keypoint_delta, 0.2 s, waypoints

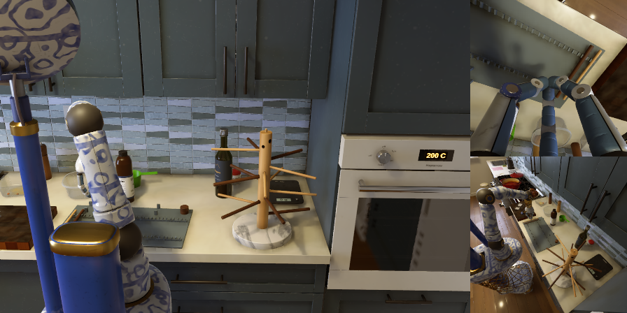R -502 738 1420, -2 100 0, -99 -2 14, 0, tips 0 -8 147, 6 3 148, -6 3 148. Base. Camera 906, 1 38 92, 100 -1 0

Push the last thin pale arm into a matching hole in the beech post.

R487509500499500499499500499t500495499i503502498m497502498 B500500500
